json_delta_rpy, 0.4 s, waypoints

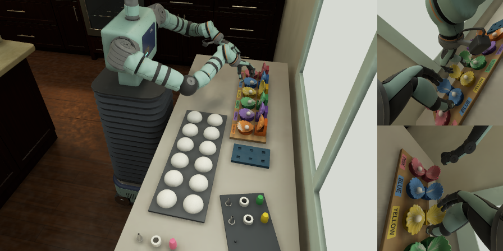R 572 101 983, 35 -17 -92, 70 70 14, 47, tips 13 9 105, 18 69 105, 3 69 105. L 479 188 1033, 33 -9 -94, -90 27 -34, 48, tips 13 -9 105, 18 -70 105, 3 -69 106. Base. Camera 567 -1252 1811, -17 73 -66, 98 22 -1

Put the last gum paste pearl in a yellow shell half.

{"right": {"position": {"x": -34.7, "y": -0.1, "z": 35.6}, "rotation": {"roll": -0.2, "pitch": 0.1, "yaw": -0.1}, "grip": 0.60, "thumb": {"thumb_x": 0.1, "thumb_y": 0.3, "thumb_z": 0.0}, "index": {"index_x": -1.0, "index_y": 0.3, "index_z": 0.0}, "middle": {"middle_x": 0.0, "middle_y": 0.4, "middle_z": -0.1}}, "left": {"position": {"x": -0.2, "y": 0.2, "z": 0.0}, "rotation": {"roll": 0.1, "pitch": 0.0, "yaw": 0.0}, "thumb": {"thumb_x": 0.4, "thumb_y": -0.3, "thumb_z": 0.0}, "index": {"index_x": 0.0, "index_y": -0.2, "index_z": 0.0}, "middle": {"middle_x": 0.0, "middle_y": -0.1, "middle_z": 0.0}}, "base": {"forward": 0.0, "left": 0.1, "turn_left": 0.0}}
